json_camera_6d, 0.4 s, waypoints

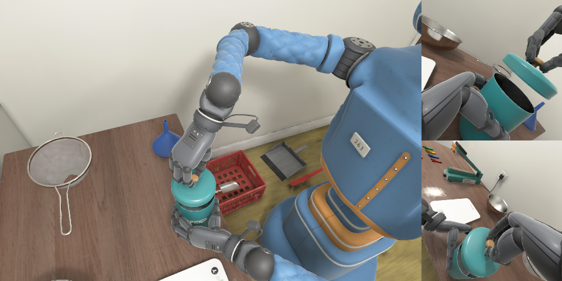R -41 87 624, -4 65 76, -69 53 -49, 10, tips 15 32 123, 25 60 125, 6 57 125, -13 52 121. L -42 184 717, -29 -54 79, 96 -19 22, 96, tips 17 14 122, 29 -101 124, 6 -101 124, -17 -98 121. Camera 1491, 4 -65 -76
{"right": {"position": [-0.041, 0.087, 0.624], "rotation": [0.727, 0.537, -0.427, -0.685, 0.535, -0.494], "gripper": 0.010, "thumb": [0.015, 0.032, 0.123], "index": [0.025, 0.060, 0.125], "middle": [0.006, 0.057, 0.125], "ring": [-0.013, 0.052, 0.121]}, "left": {"position": [-0.042, 0.184, 0.717], "rotation": [-0.034, -0.823, -0.568, 0.957, -0.191, 0.219], "gripper": 0.096, "thumb": [0.017, 0.014, 0.122], "index": [0.029, -0.101, 0.124], "middle": [0.006, -0.101, 0.124], "ring": [-0.017, -0.098, 0.121]}}

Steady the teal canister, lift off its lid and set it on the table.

{"right": {"position": [-0.041, 0.085, 0.621], "rotation": [0.729, 0.537, -0.425, -0.684, 0.537, -0.494], "gripper": 0.000, "thumb": [0.025, 0.071, 0.103], "index": [0.023, 0.034, 0.113], "middle": [0.006, 0.043, 0.118], "ring": [-0.013, 0.052, 0.121]}, "left": {"position": [-0.043, 0.186, 0.718], "rotation": [-0.036, -0.823, -0.567, 0.956, -0.193, 0.219], "gripper": 0.084, "thumb": [0.019, -0.038, 0.124], "index": [0.027, -0.075, 0.127], "middle": [0.006, -0.078, 0.123], "ring": [-0.017, -0.089, 0.122]}}
